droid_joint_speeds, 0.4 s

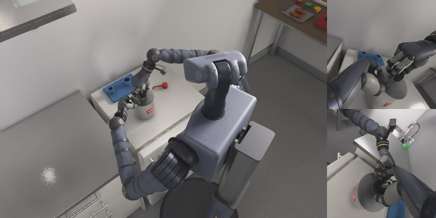R joints 57 46 -57 99 89 -69 -33, 519 -141 177, 0 1 -100, 24 97 1, 38, tips 15 21 124, 23 74 125, 5 74 125, -9 40 62, -21 40 56. L joints 25 13 -36 93 60 -44 37, 529 -91 150, -19 -88 -44, -98 22 -2, 12, tips 20 -26 124, 18 -61 123, 6 -44 72, -10 -41 64, -21 -39 58. Torso joints 790. Base. Camera -149 509 1220, 39 -48 -79, -80 -60 -3

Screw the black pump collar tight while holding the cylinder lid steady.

[-0.20, 0.05, 0.03, 0.64, -1.48, -0.11, 2.48, 0.76, -0.003, -0.032, 0.012, 0.003, 0.017, 0.003, 0.001, 0.015, 0.006, 0.000, 0.000, -0.006, 0.000, 0.003, -0.005, 0.00, 0.00, 0.00, 0.00, 0.00, 0.00, 0.00, 0.79, 0.000, 0.000, 0.000, 0.000, 0.000, 0.000, 0.000, 0.000, 0.000, 0.000, 0.000, 0.000, 0.000, 0.000, 0.000, 0.000, 0.000, 0.000, 0.000]
